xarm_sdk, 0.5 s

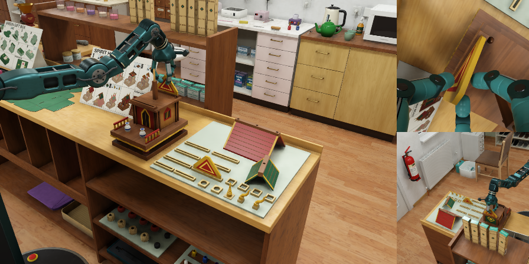R 574 435 1099, 3 6 -100, -56 -82 -6, 23, tips 0 -20 152, 17 10 152, -17 10 152. Base. Camera 736 -930 1627, -1 87 -50, 100 2 2
arm.set_servo_cartesian([573.5, 435.1, 1098.6, -176.3, 0.4, -34.4])
arm.set_gripper_position(135)
arm.move_thumb(0.0, -20.5, 152.1)
arm.move_index(17.1, 9.9, 152.2)
arm.move_middle(-17.2, 9.9, 152.2)
base.move(0.0, 0.0, 0.0)

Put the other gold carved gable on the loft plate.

arm.set_servo_cartesian([573.3, 434.5, 1111.5, -176.3, 0.4, -34.4])
arm.set_gripper_position(140)
arm.move_thumb(0.0, -21.0, 152.2)
arm.move_index(17.7, 10.1, 152.1)
arm.move_middle(-17.7, 10.1, 152.1)
